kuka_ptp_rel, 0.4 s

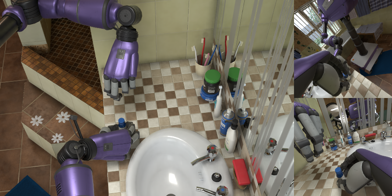R joints 52 -7 -91 91 -6 -69 135, 598 411 891, 17 75 -64, 98 -21 2, 26, tips 25 56 217, 42 108 220, 11 107 219, -18 75 98, -39 73 89. L joints 72 68 -66 95 120 -93 -84, 601 516 1043, -1 1 -100, 38 93 1, 31, tips 26 -53 217, 42 -110 219, 11 -110 219, -17 -71 115, -37 -68 104. Torso joints 530. Camera 651 -658 2458, 4 61 -79, 99 -11 -4

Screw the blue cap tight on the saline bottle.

R: GRIP(11.2)
L: PTP_REL {A1 -0.54, A2 5.57, A3 1.74, A4 1.34, A5 0.88, A6 5.27, A7 8.38}
L: GRIP(31.0)
